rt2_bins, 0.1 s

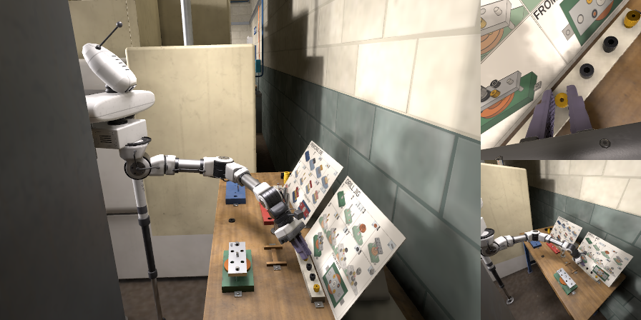R 955 -141 48, 59 -23 -77, -36 -93 -1, 17. Camera 1011 -1083 699, -27 91 -32, 96 28 -3

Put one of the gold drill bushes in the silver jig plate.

0 128 128 138 128 128 128 255
